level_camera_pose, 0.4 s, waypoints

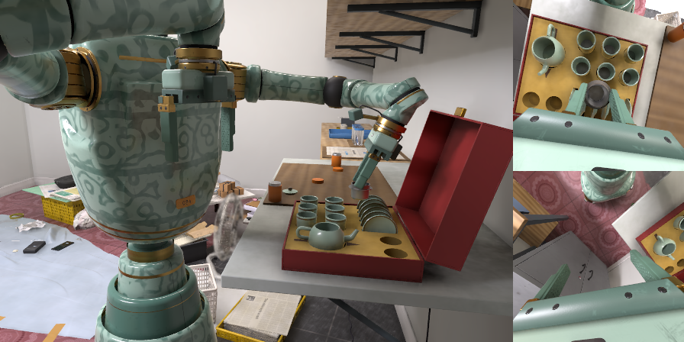R -88 102 591, 0 100 0, 63 0 78, 110. L 243 219 845, -40 91 7, 18 0 98, 41. Base. Camera 362, 0 23 97, 100 -1 0
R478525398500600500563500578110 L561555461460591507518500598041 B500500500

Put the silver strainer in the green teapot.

L545557429460592506518501598031
